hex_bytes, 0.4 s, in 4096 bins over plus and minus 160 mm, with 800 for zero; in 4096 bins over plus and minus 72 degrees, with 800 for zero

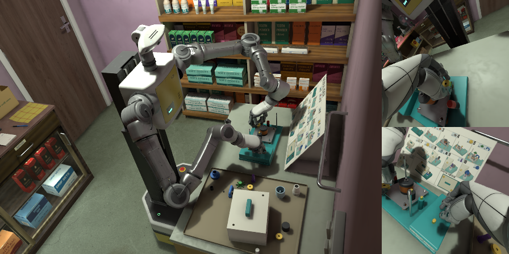R 118 1106 1059, 14 95 26, 98 -9 -19, 5, tips 17 40 134, 26 61 136, 7 61 135, -11 44 71. L 164 1119 1255, 0 100 -1, 99 1 17, 17, tips 16 -35 133, 25 -68 134, 7 -69 135, -11 -44 67. Base. Camera 1168, -12 65 75, 98 18 0

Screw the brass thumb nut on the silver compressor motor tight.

7FC8007FF800800800DF68008008008008008008008008008008008007EF7F77FF80180BC64F947FE84081A8017F480C8017DA80F8007F97EA800800800
